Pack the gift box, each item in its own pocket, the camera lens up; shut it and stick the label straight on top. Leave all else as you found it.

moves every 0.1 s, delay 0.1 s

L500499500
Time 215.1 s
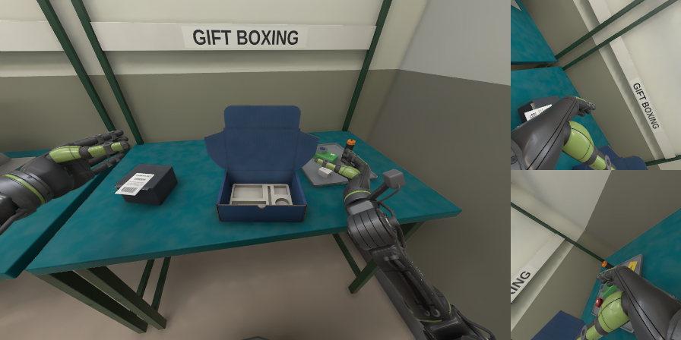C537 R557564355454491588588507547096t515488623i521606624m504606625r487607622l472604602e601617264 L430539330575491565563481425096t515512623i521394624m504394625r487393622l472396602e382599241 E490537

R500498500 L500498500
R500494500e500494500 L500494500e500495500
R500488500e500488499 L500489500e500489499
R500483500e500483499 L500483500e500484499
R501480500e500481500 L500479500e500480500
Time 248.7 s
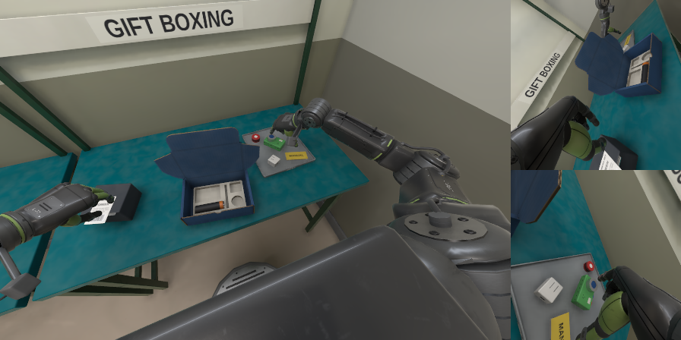C554 R527620385518594529419498558072t515488623i516605624m507544574r490540566l479539559e596583313 L403601296484591538445524420013t515473624i515434626m506456574r490460566l479461560e390599195 E480553

R487517518506495495500
R493515507504497497500
R498507502
hold
hold
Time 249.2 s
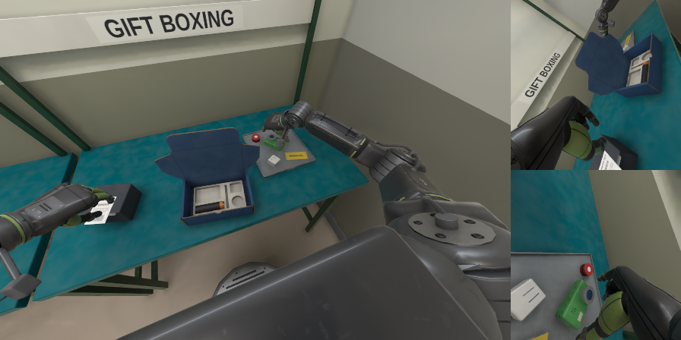C554 R522626393521591537415499552072t515488623i516605624m507544574r490540566l479539559e590586315 L403601296484591538445524420013t515473624i515434626m506456574r490460566l479461560e391599194 E480553

hold
hold
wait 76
R500502500
R501505500
R501508500
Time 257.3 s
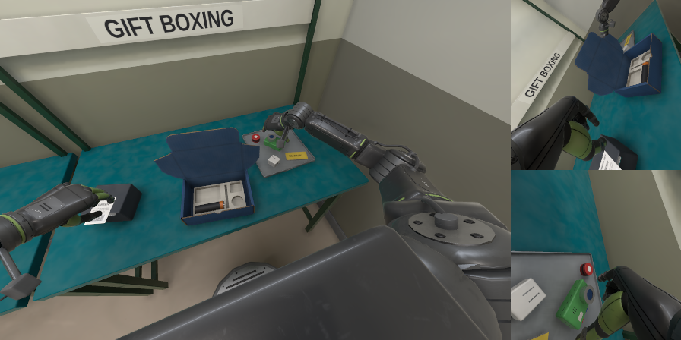C554 R522628393521591537415499552072t515488623i516605624m507544574r490540566l479539559e590586315 L403601296484591538445524420013t515473624i515434626m506456574r490460566l479461560e391599194 E480553

R501510501
R501511501
R502511501
R502511502
R501511501
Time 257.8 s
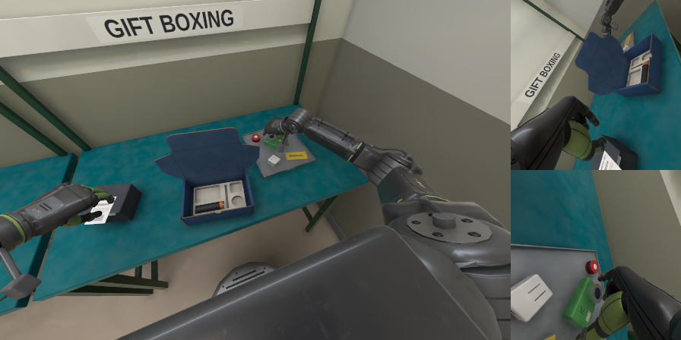C554 R522633394521591537415499552072t515488623i516605624m507544574r490540566l479539559e589588314 L403601296484591538445524420013t515473624i515434626m506456574r490460566l479461560e391599194 E480553

R501509501
R501505500
R501502500
hold
hold
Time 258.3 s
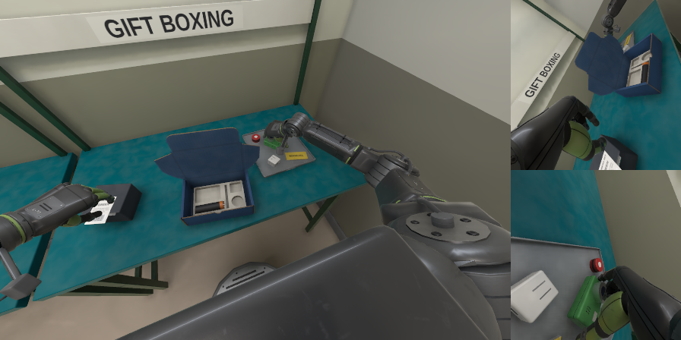C554 R523637395521591537415499552072t515488623i516605624m507544574r490540566l479539559e588590314 L403601296484591538445524420013t515473624i515434626m506456574r490460566l479461560e391599194 E480553

Rt500510501i500496501
hold
Rt500509501i500495501
Rt500507501i500493501
Rt500503501i500496501
Rt500510501i499492502m500500499r500500499
Rt500517501i499486503m500500497r500500497l500500497
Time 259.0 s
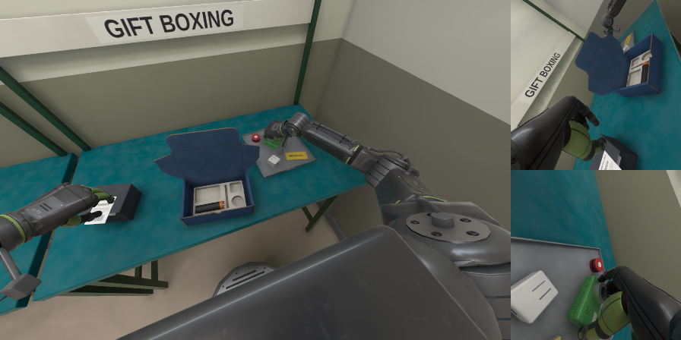C554 R523637395521591537415499552059t515497624i516600625m507544574r490540566l479539559e588590314 L403601296484591538445524420013t515473624i515434626m506456574r490460566l479461560e391599194 E480553

Rt500521501i500480503
R500498499m500500497r500500497
R500493499m500500497r500500497l501501498
R501486499m500500497r500500497l501501498
R501478499m500500497r500500497l501501498
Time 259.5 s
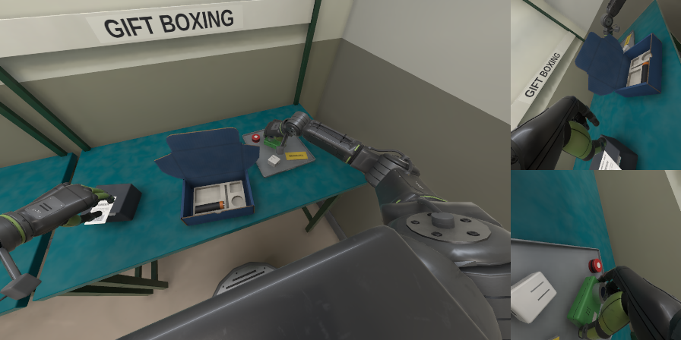C554 R523634395521591537415499552057t515499624i515599626m507544569r490540561l479540555e589589314 L403601296484591538445524420013t515473624i515434626m506456574r490460566l479461560e391599194 E480553

R503473499m500500497r500500497l500500498
R513470497500498500500
R524470494500496500500m500500497r500501497l500500498
R532472489500495500500
R535476483500494500500m500500497l500501498
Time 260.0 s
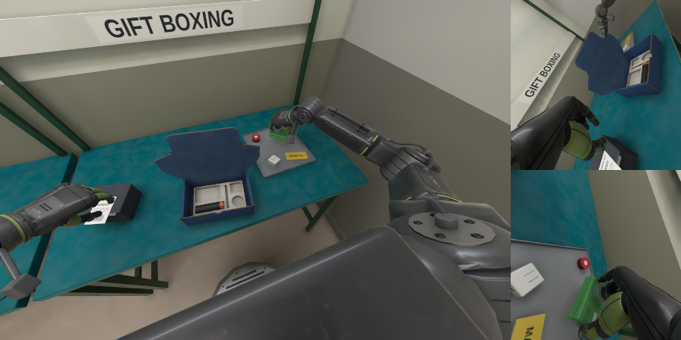C554 R530621393520590538413499549057t515499624i515599626m507544566r490541558l479540553e595583313 L403601296484591538445524420013t515473624i515434626m506456574r490460566l479461560e391599194 E480553

R531483474500493500500
R524490465500493500500m500501498r499501499
R518497456500493500500
R514502451499494500500
R512504448499494500500r500502499
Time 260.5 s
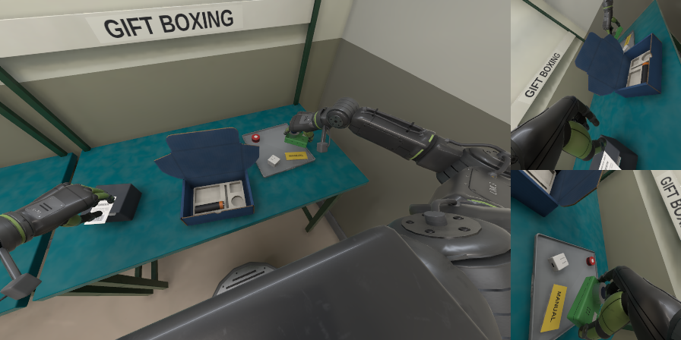C554 R543615376515590541407499537058t515499624i515599626m507545563r490542556l478541551e614570301 L403601296484591538445524420013t515473624i515434626m506456574r490460566l479461560e390599194 E480553

R512503449500493500500
R509503451500493500500
R505503454499494500500
R496502460499494500500
R486501467499493500500
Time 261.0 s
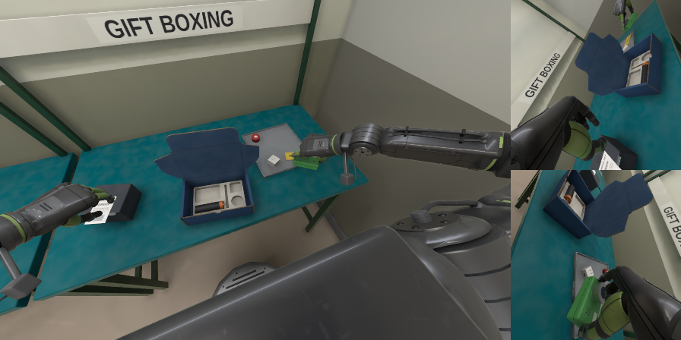C554 R548617350510590542403499526058t515499624i515599626m507545563r490543556l478541551e624547287 L403601296484591538445524420013t515473624i515434626m506456574r490460566l479461560e390599195 E480553

R475501474499493500500
R466500480500493500500
R457498487500493500500
R451497490499493500500
R448498491499494500500e473557531
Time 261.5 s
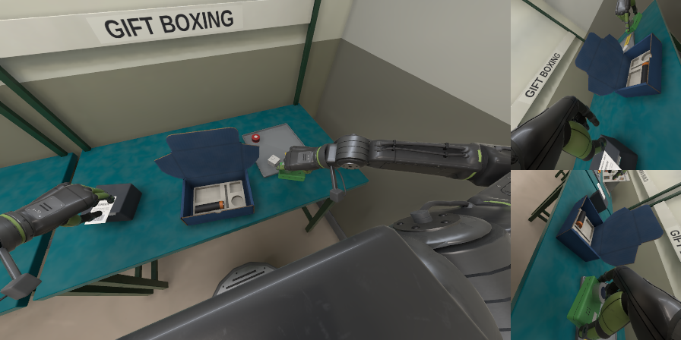C554 R527618338504591542401499512058t515499624i515599626m507545563r490543556l478541551e620563293 L403601296484591538445524420013t515473624i515434626m506456574r490460566l479461560e390599195 E480553

R448497492500494500500e465551533
R448496492501493500500
R449497491500493500500
R450497491500493500500
R449497492500493500500
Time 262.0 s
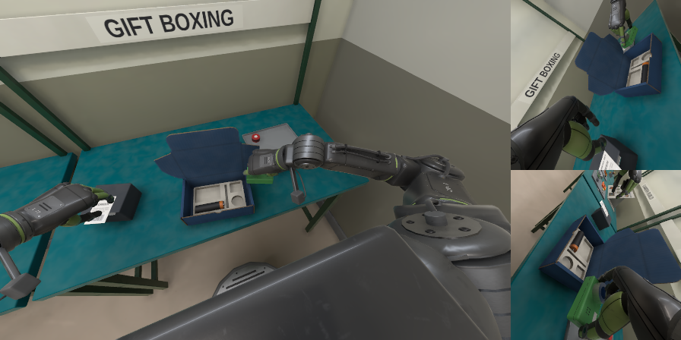C554 R499616333499590543400500499058t515499624i515599626m507545563r490543556l478541551e597586310 L403601296484591538445524420013t515473624i515434626m506456574r490460566l479461560e390599195 E480553

R449497491500493501500
R449497491500494501500
R450497491500494500500
R450497491500493500500
R452498492500493501500
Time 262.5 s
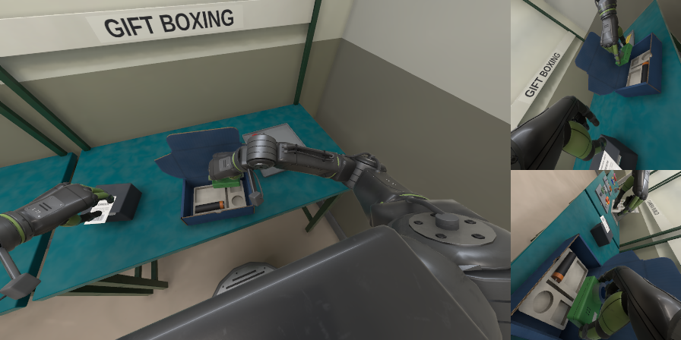C554 R474615329495591542401500488058t515499624i515599626m507545563r490543556l478541551e574594318 L403601296484591538445524420013t515473624i515434626m506456574r490460566l479461560e391599195 E480553

R457500492500494501500
R473509494501496501500
R489519497
R499526499
R502526499
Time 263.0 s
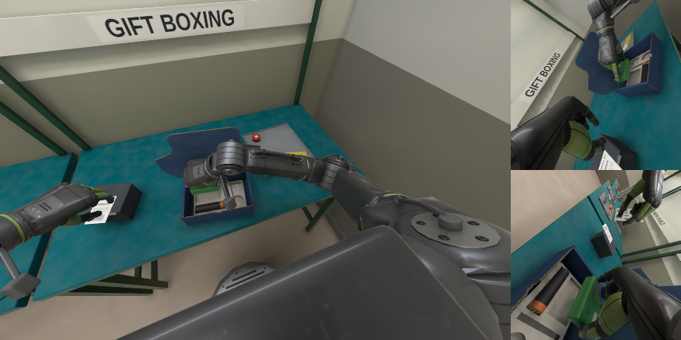C554 R458621326491590542402500481058t515499624i515599626m507545563r490543556l478541551e557598319 L403601296484591538445524420013t515473624i515434626m506456574r490460566l479461560e391599195 E480553

R502521500500500500500
R501514500
R501506499
hold
hold
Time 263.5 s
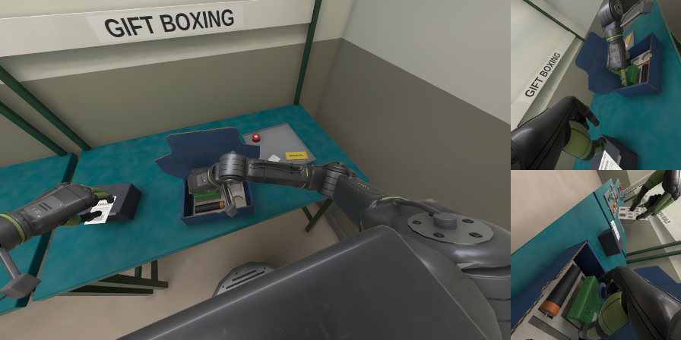C554 R458629326492590542402500481058t515499624i515599626m507545563r490543556l478541551e559601316 L403601296484591538445524420013t515473624i515434626m506456574r490460566l479461560e391599195 E480553

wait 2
R500500500
R500502500500499501500
R500503500
R500503500500499501500
R500504499
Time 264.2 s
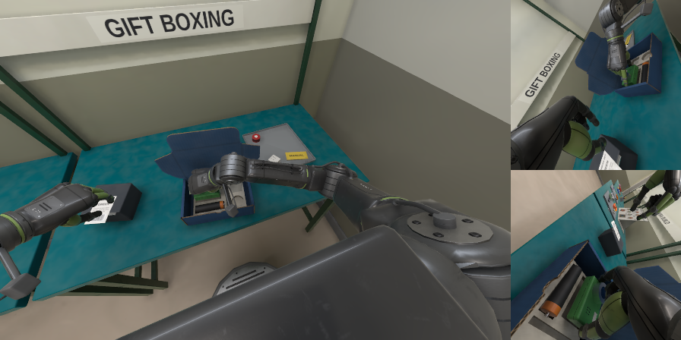C554 R458630326491590542402499480058t515499624i515599626m507545563r490543556l478541551e559602316 L403601296484591538445524420013t515473624i515434626m506456574r490460566l479461560e391599195 E480553

R501505499499500501500
R501505500
R501505500
R501505499
R501504499
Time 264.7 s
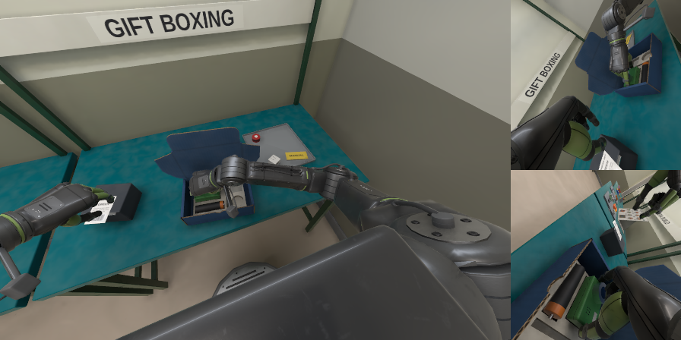C554 R457634326489591541402498480058t515499624i515599626m507545563r490543556l478541551e560603315 L403601296484591538445524420013t515473624i515434626m506456574r490460566l479461560e391599195 E480553

R501502499
R501501500
hold
hold
hold
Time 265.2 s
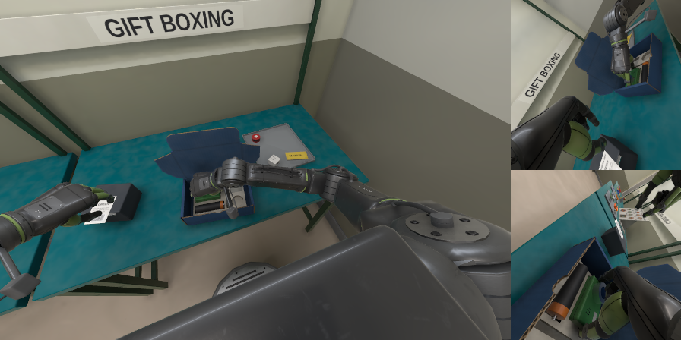C554 R457635326489591541402498480058t515499624i515599626m507545563r490543556l478541551e560604314 L403601296484591538445524420013t515473624i515434626m506456574r490460566l479461560e391599195 E480553

R501499499t500510501i500491502
Rt501500500i500499500
Rt500498500i500502500
Rt500497500i500503499
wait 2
Rt500497500i500499501m500499505r500499502l501498502
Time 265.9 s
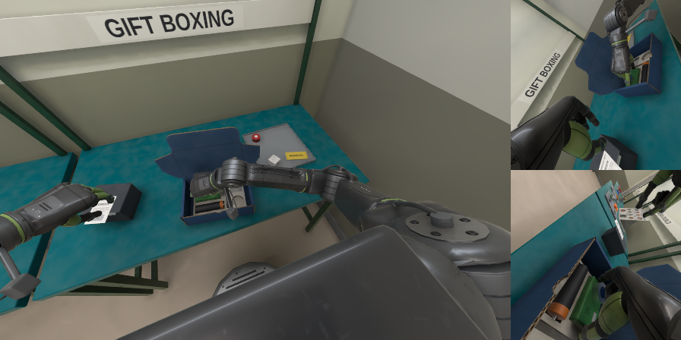C554 R457635326489591541402498480063t515495624i515602625m507545563r490543556l478541551e560604314 L403601296484591538445524420013t515473624i515434626m506456574r490460566l479461560e391599195 E480553

Rm500498507r500498506l500498505
Rm500499509r500498504l501498505
Rr500498506l500499503
R502496500i500502500r500499505l500500502
R502489499r500499503l500500502
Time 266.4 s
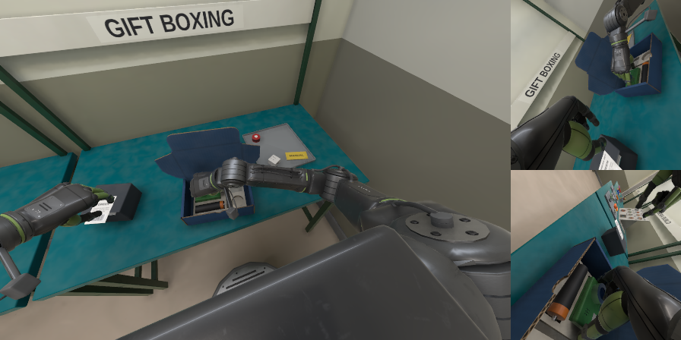C554 R457635326489591541402498480064t515492624i515600626m507543572r490540562l479539556e560604314 L403601296484591538445524420013t515473624i515434626m506456574r490460566l479461560e391599195 E480553

R503480499m500500501r500500502
R503472499l501500502
R504469500m500500501r500500501
R506469499r500500501
R517476500499502500500t500512500i500486500m500500501l500500501
